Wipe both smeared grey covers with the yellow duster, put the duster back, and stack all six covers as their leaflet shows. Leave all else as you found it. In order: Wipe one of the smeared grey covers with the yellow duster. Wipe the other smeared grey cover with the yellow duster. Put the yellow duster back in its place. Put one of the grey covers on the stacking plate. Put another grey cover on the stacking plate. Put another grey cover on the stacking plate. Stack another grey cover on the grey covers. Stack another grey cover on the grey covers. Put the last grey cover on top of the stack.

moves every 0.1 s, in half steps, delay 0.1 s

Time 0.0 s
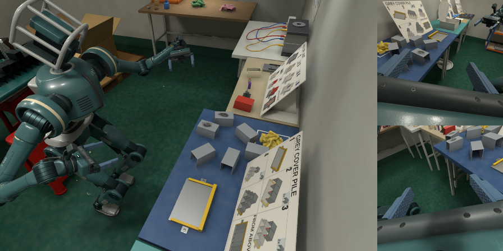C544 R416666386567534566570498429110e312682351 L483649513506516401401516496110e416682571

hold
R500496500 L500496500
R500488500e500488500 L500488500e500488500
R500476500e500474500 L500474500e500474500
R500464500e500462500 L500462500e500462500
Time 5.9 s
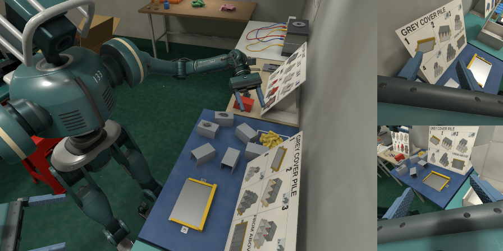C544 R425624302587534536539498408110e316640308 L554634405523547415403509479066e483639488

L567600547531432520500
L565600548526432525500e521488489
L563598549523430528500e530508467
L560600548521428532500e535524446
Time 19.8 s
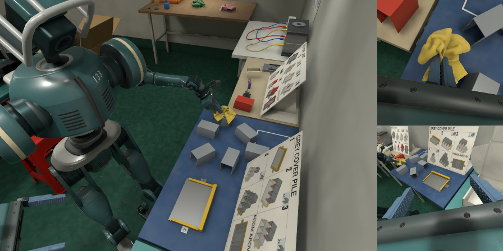C544 R425624302587534536539498408110e316640308 L534690467564577490485500401004e428651496

L540504495
L551504494
L549504495
L537504497
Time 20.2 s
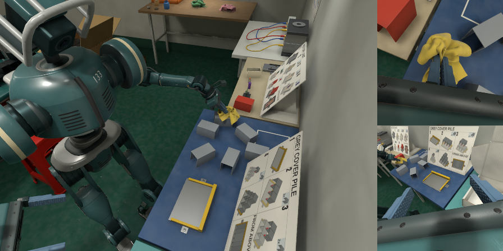C544 R425624302587534536539498408110e316640308 L543690466564577490485500401004e435652496

L511504499
L483504502
L460504505
L447506507
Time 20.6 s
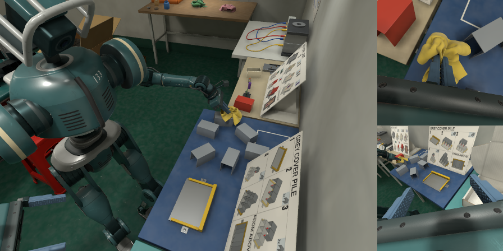C544 R425624302587534536539498408110e316640308 L543690466564576490485500401004e438652496

L451506505
L462506504
L487506502
L515506499
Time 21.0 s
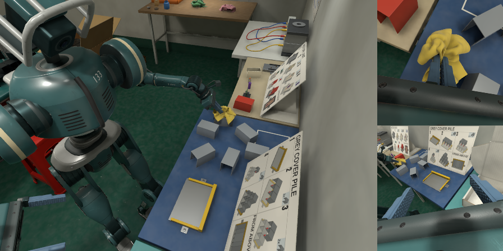C544 R425624302587534536539498408110e316640308 L535690467564576490485500401004e428652495

L539506498
L552506496
L549506495
L538506496
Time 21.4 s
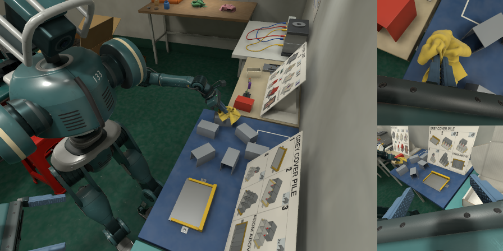C544 R425624302587534536539498408110e316640308 L543690466564576490485500401004e435653495

L523506497
hold
hold
hold
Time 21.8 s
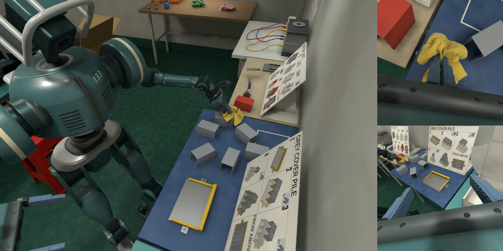C544 R425624302587534536539498408110e316640308 L547690466564576490485500401004e440653495

hold
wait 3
L500492500
L504478498
L518464486
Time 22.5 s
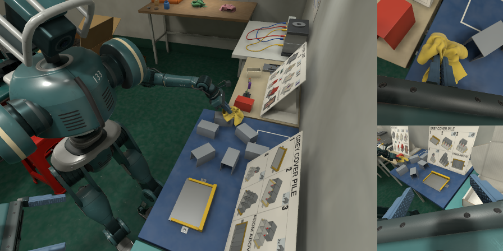C544 R425624302587534536539498408110e316640308 L547689466563577490485500401004e440653495

L533462472500500504500
L554476452502500508500
L571490437500500509500
L579498431500500509500
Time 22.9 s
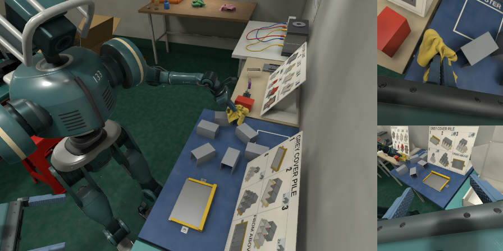C544 R425624302587534536539498408110e316640308 L553683460561579491485500401004e451652495

L580500428501500511500
L580500428501500511500
L582500427501500511500
L580500428501500511500
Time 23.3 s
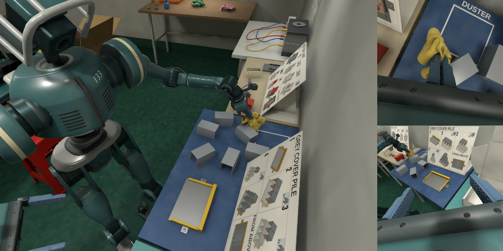C544 R425624302587534536539498408110e316640308 L570683445555583492485500401004e475649486

L579502426501500511500e582494402
L570512431500502509500e566496401
L558526441501502506500e551492416
L536544461e530490449
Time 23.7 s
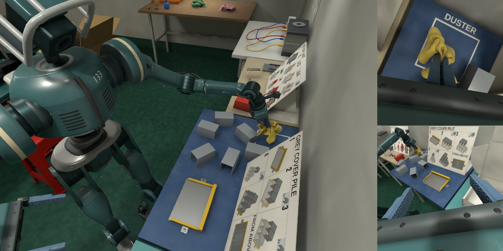C544 R425624302587534536539498408110e316640308 L587683432548588493485500401004e493647467

L517560480501500502500e511496474
L504570491
L499568494
L497554499
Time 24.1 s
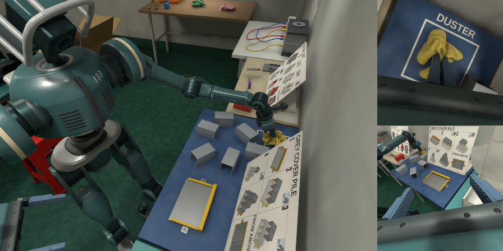C544 R425624302587534536539498408110e316640308 L592694427546588493486500401004e497646459

L497540499
L498520501
hold
L500500500
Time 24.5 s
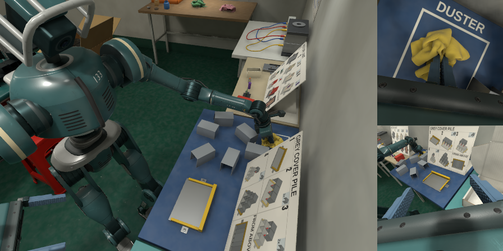C544 R425624302587534536539498408110e316640308 L592703426546588493486500401004e496648457

hold
hold
L499500498500500500540
L499500498500500500540
L498498501500500500540
